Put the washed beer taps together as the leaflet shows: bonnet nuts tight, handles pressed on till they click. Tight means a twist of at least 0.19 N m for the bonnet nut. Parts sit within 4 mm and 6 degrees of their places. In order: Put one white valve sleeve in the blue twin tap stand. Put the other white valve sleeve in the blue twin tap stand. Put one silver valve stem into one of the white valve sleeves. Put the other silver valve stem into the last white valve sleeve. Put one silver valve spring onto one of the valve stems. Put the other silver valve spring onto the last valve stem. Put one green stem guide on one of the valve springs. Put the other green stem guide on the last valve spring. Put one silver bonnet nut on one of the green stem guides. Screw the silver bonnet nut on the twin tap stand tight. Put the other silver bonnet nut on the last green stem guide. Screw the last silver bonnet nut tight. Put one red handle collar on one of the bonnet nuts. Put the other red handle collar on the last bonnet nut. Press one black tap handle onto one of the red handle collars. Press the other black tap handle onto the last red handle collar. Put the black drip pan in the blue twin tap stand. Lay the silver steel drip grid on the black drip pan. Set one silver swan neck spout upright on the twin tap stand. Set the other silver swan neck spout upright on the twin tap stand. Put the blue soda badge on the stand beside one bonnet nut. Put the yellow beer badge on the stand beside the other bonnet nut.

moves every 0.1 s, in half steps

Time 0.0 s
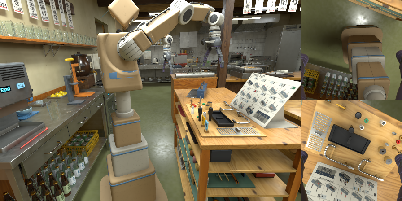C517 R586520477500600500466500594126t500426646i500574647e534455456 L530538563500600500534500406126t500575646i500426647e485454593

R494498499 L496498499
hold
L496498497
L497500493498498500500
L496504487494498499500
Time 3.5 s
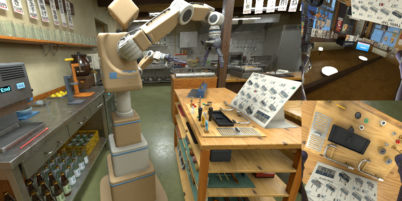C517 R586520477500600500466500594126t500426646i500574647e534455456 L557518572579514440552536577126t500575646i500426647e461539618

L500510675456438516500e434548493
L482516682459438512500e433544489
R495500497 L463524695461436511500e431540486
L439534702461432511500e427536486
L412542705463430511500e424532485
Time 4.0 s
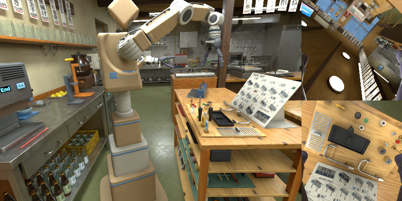C517 R586520478500600500466500594126t500426646i500574647e534455456 L547525627599511491499569572126t500574646i500426647e441550616

L386544702467430510500e424524483
L359542698472426509500e422520480
L334530689478424506500e427516477
L318508674493426503500e446514473
L320482646515432505500e484520466
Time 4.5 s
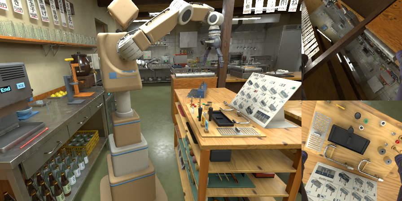C517 R585520478500600500466500594126t500426646i500574647e534455457 L503533680583518552456579543126t500575646i500426647e420555611

L337468614534440515500e533528460
L376472571542454525500e574528458
L417486537538466532500e600522457
L448500516534474535500e615512458
L469510502527482538500e621500457
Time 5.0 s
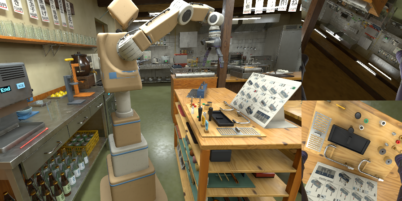C517 R586520478500600500466500594126t500426646i500574647e534455457 L474530696556512582424548545126t500575646i500426647e436560601

L483520493521486539500e627486456
L497528485512488531500e638468452
L511528486496486507500e648446452
L519518498476478465500e643424459
L520512514454466413500e633404467
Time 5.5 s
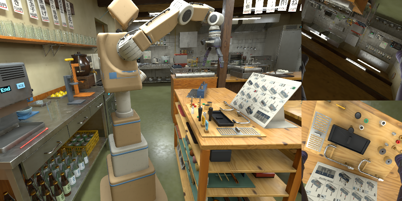C517 R586520478500600500466500594126t500426646i500574647e534455457 L474538696542517589420554528126t500575646i500426647e471550590

L515514525436456369500e613394478
L517526526425446342500e593388486
L529542516420444339500e576390487
L553554498414442338500e563386490
L575554484412438346500e551380492
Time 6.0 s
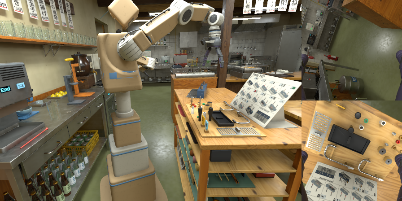C517 R586520478500600500466500594126t500426646i500574647e534455457 L483552700529533590553573456126t500575646i500426647e493523588

L578546475413430362500e538368502
L548534475419420394500e520366522
L491520484434420444500e502376539
L437514489445430487500e485394554
L404508483452444515500e474414560
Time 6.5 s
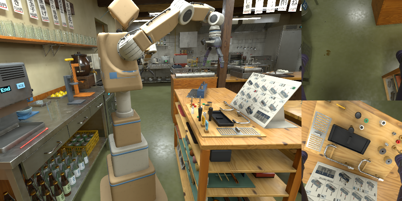C517 R586520478500600500466500594126t500426646i500574647e534455456 L481561695500570571600503497126t500575646i500426647e497491595

L392504468450454527500e466424560
L395500453447462530500e460434559
L405492436443468529500e456442555
L418484422438474524500e451446553
L429474415437474518500e445448552
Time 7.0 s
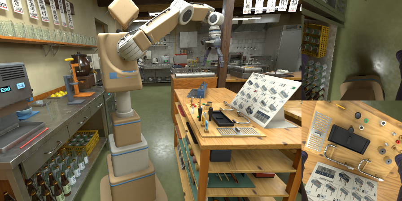C517 R586520478500600500466500594126t500426646i500574647e534455456 L456561677465591521593532519126t500575646i500426647e486472609

L440466411438472512500e436450553
L452456413446456506500e421450558
L471456433465428499500e408456561
L489472463490412498500e411472556
L500488488506410501500e428488545
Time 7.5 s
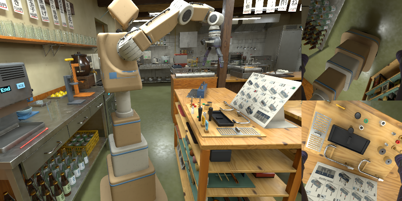C517 R585520478500600500466500594126t500426646i500574647e534455457 L449553659470591472571540557126t500575646i500426647e465459622

L510498500511410504500e440496535
L513502507515412507500e447498528
L515502509515412507500e452500525
L516502509511416504500e457504522
L518504510509416506500e457506520
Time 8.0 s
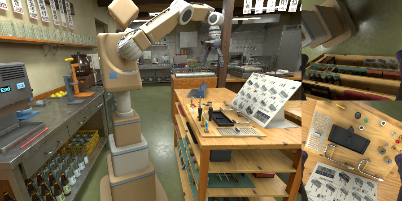C517 R586520478500600500466500594126t500426646i500574647e534455456 L454554662491594467503534594126t500575646i500426647e451457629

L516504509505420505500e460506518
L518500510503420505500e462508517
L518500510499422506500e464510515
L519500508497424505500e464512515
L519498508495426505500e467512514
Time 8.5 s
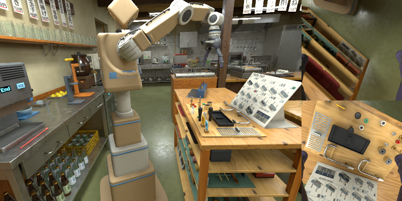C517 R585520478500600500466500594126t500426646i500574647e534455457 L460555666510594467437532571126t500575646i500426647e440459633

L517498507491430504500e467514514
L519498508489432504500e469516514
L519498506487434504500e471516513
L517496505487438505500e474514509
L517494505485440505500e476516509
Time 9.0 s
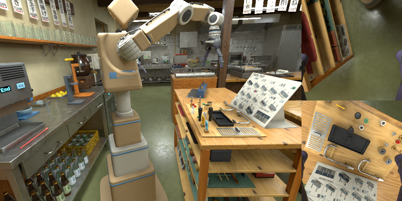C517 R585520478500600500466500594126t500426646i500574647e534455456 L466555668526591467407533515126t500575646i500426647e432461636

L515494505483444503500e478518510
L515496505483448503500
L515496505483450503500
L513494505483452503500
L514492503481454502500
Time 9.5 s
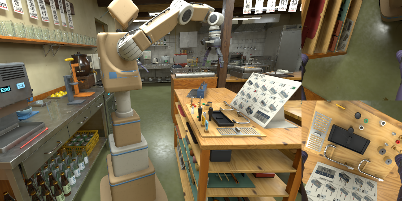C517 R585520478500600500466500594126t500426646i500574647e534455456 L471555671539586468411528464126t500575646i500426647e425465638

L512494502481458502500
L512494502481460502500e493516505
L512494502483464503500
L510494502484466501500
L510492502484468501500
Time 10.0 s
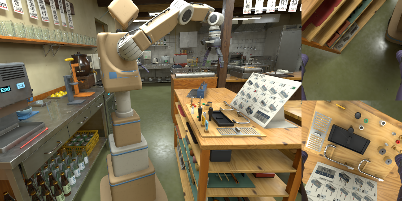C517 R586520478500600500466500594126t500426646i500574647e534455456 L475554673549582469429517431126t500575646i500426647e421468639

L508494500485472501500
L506494499485476501500
L506494499488478500500
L506494499490480500500
L504494499490484500500
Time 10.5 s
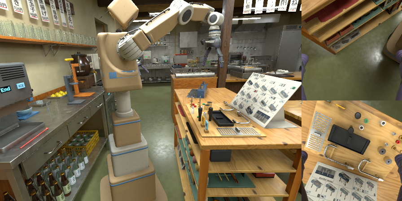C517 R585520478500600500466500594126t500426646i500574647e534455456 L478553674555578471446506416126t500575646i500426647e418471639

L502494498490486500500e507510504
L502494498492488500500
L500496498494492501500
L501496496496494499500
L499496496498496500500
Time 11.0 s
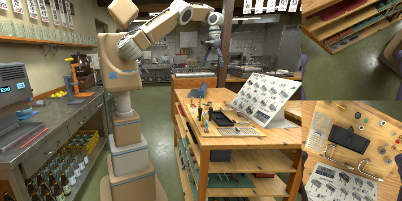C517 R586520478500600500466500594126t500426646i500574647e534455457 L479553674557577470454500411126t500575646i500426647e418472640

hold
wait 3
L497494495
L497492493
L497492493
hold
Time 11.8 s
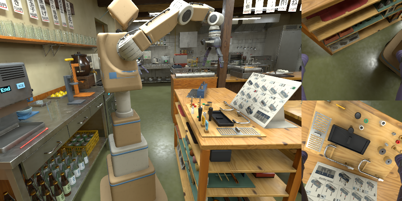C517 R585520478500600500466500594126t500426646i500574647e534455457 L478552674557577470454500411126t500575646i500426647e417472639

hold
L497496495
hold
R495510495e500512502 L499506496e498514502
R495526495e502526502 L499522496e496530501
R496540497e502540500 L497536495e498544502
R496550497e505546497 L497546495e500550502
